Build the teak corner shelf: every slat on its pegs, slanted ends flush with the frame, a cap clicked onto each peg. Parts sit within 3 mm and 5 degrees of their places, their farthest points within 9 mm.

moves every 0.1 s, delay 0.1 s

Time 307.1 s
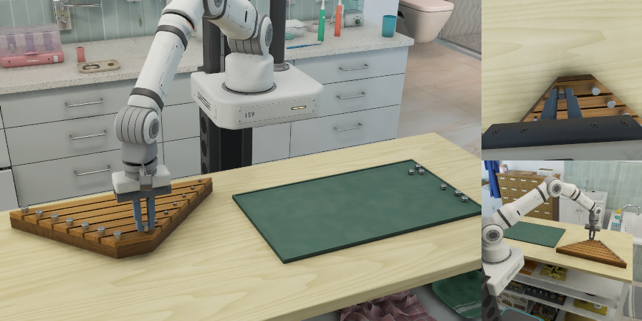C526 R451669511500600500406500465014e478560585

hold
R501501501
R500501501
R499501501
R499502500
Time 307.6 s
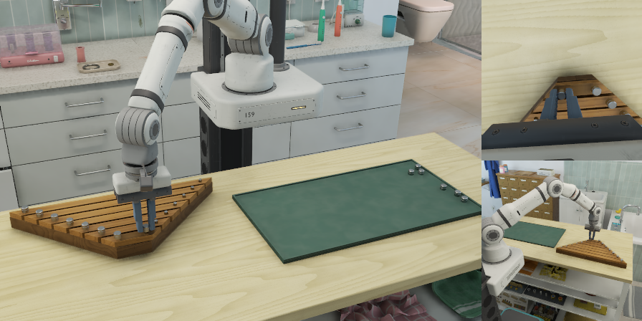C526 R452670511499600500406500465014e478560585

R500503500
R500503500
hold
hold
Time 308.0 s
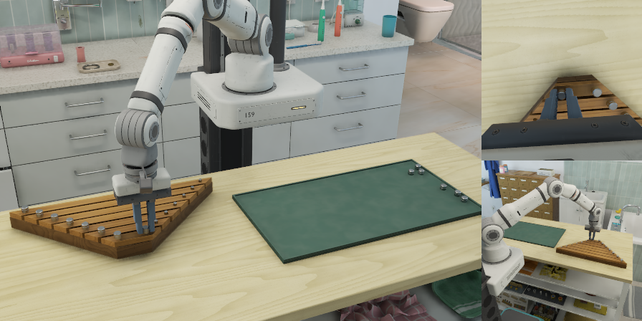C526 R451671511500600500406500465014e478561585

R500500500500500500512
hold
hold
hold
hold
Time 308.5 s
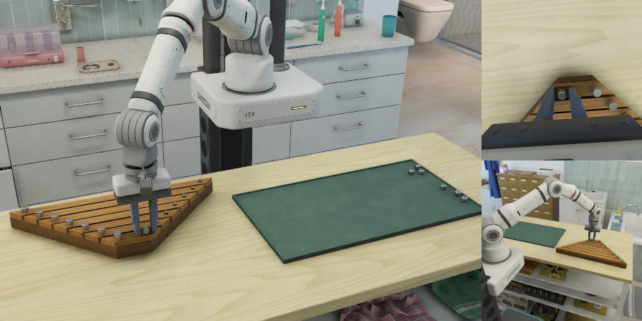C526 R451671511500600500406500465026e478561585

hold
R502495501
R505487503
R514480507500499500500
R527479514500497500500
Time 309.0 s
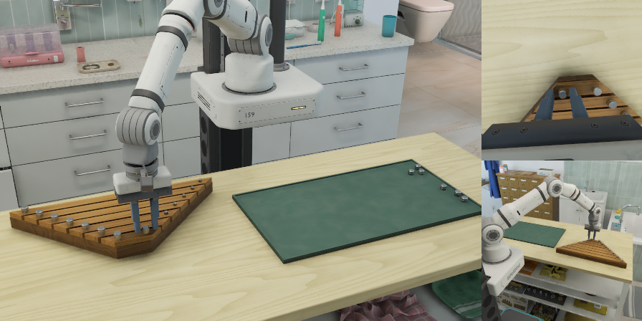C526 R452669511499600500406500465026e479559586

R539481520500495500500
R547484525500495500500
R550487527500495500500
R552490528500495500500
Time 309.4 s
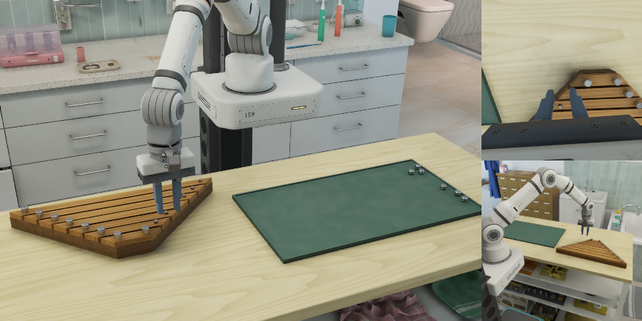C526 R466661518499600500408499460026e487547591

R552492527500494500500
R552493527501494500500
R552494527501494500500
R553496527501495499500
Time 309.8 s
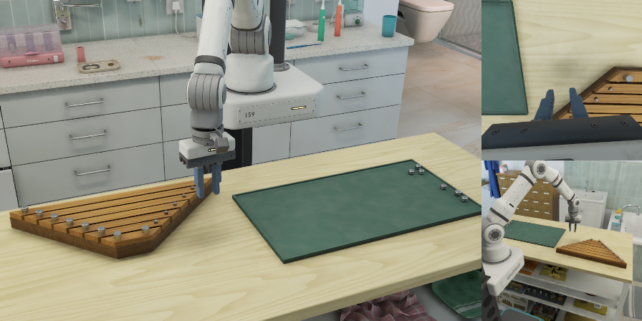C526 R487658529499600500412499453026e498536598

R553497528500495499500
R552497528500494499500
R552497527500494500500
R552498527501494500500
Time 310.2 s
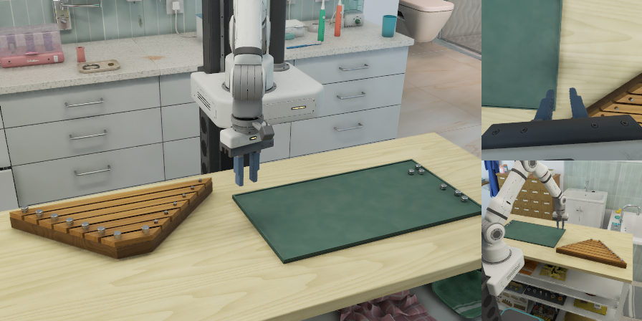C526 R508656540499600500415499447026e509529604

R552499527501495500500
R552500528500495499500
R552500528500494499500
R552500528500494500500
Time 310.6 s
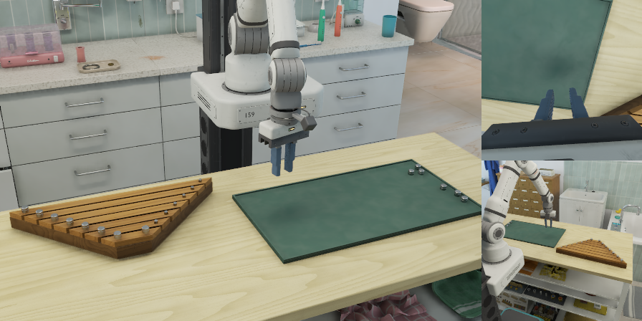C526 R529656551499600500420499440026e519525610

R553501527500494500500
R553502527500494499500
R552502527501494499500
R552503527501495499500
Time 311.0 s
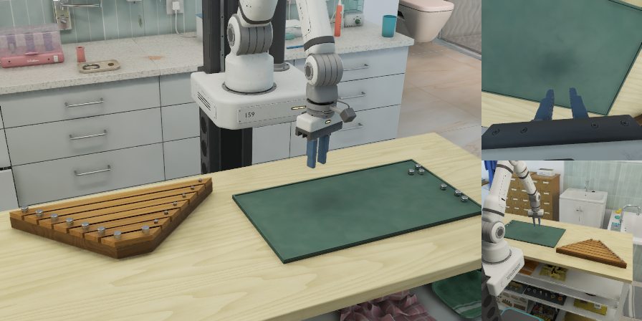C526 R550656561499600499425499434026e530523615

R552504527500495500500
R552505527500495500500
R552505527500494499500
R552506527500494499500
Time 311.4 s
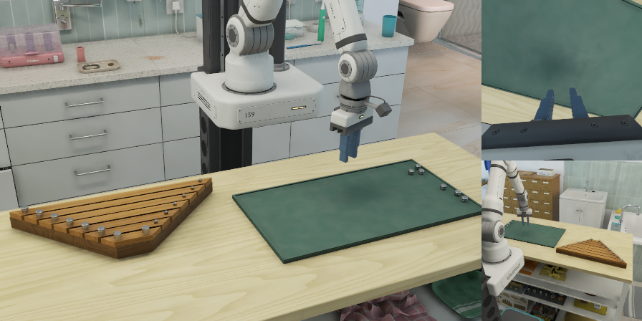C526 R571658572499600499430499429026e541524620

R552507527500494499500
R552509527501495500500
R552510526501495500500
R551513526500494500500
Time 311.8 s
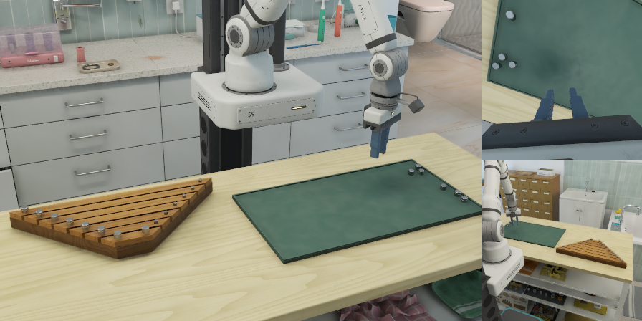C526 R592660583499600499436499423026e553527624

R547516525500494499500
R542519523500495499500
R532521517
R520520510500498499500
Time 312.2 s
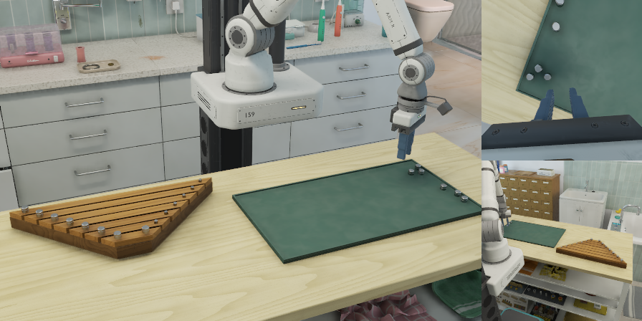C526 R611667593499600499442499419026e566533627

R509515504
hold
hold
hold
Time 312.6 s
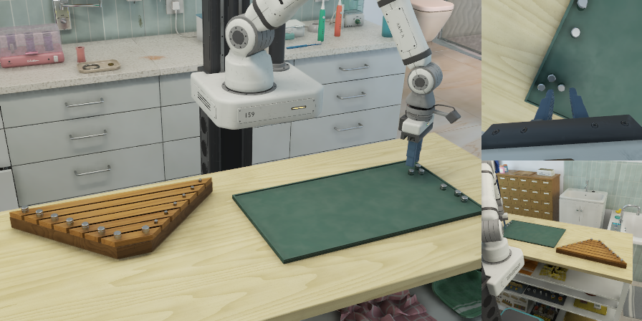C526 R616673595500600499443499418026e571538627

hold
R500506500
R500512501
R500516501
R500515500
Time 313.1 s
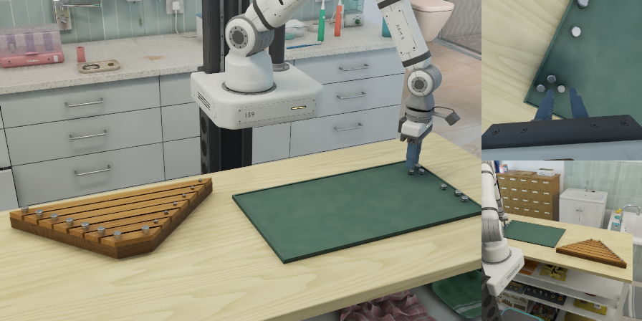C526 R616675596500600499443499418026e572539626

R500511500
R500507500
R500503500
hold
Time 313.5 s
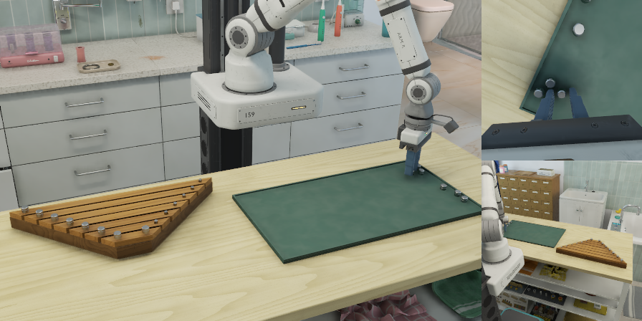C526 R616680596500600499443499418026e574542625

hold
hold
R500500500500500501474
hold
hold
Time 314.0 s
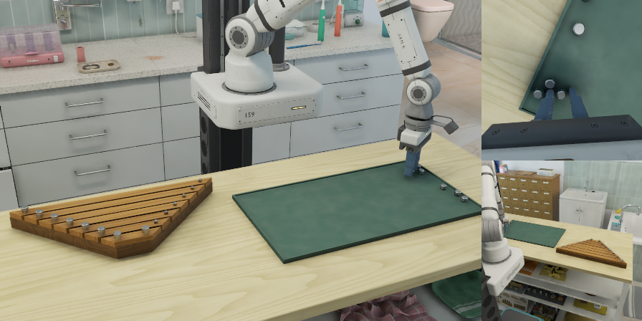C526 R616680596499600499443499418026e574543625

hold
hold
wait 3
R498490499
R494481498
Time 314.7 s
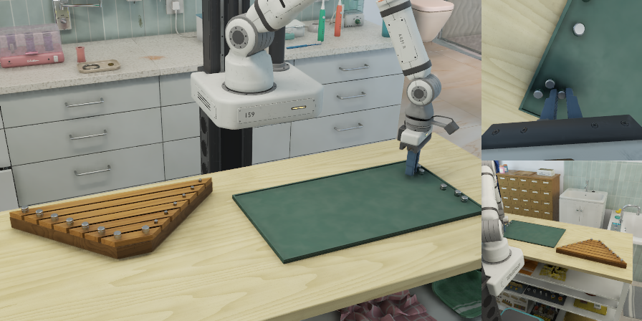C526 R616680596499600499443499418014e574543625

R481476492500502499500
R467478486501504500500
R456482479501505500500
R450485476500506500500
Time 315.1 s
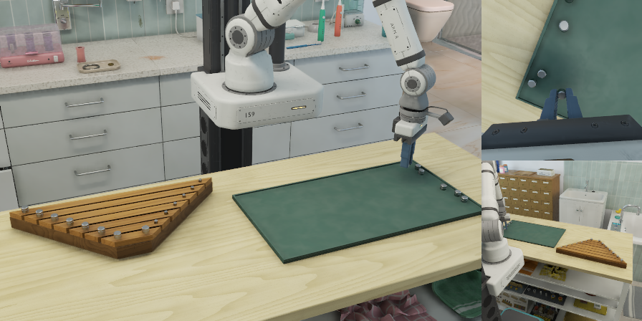C526 R609672593500600500441500419014e567536625

R447488475500506500500
R446490475500506501500
R447492475500506501500
R447493475499506501500
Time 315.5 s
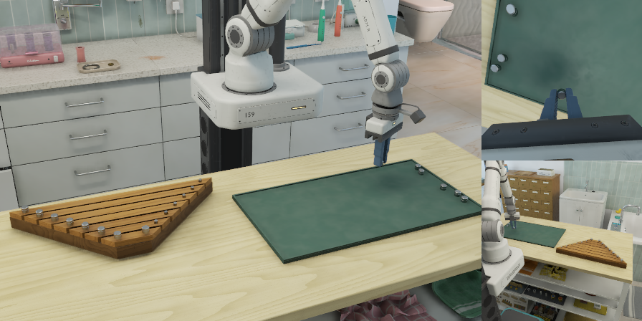C526 R589667583500600500435500424014e554530620

R447493475499506501500
R446495475500506501500
R446496475500506500500
R446496474500506500500
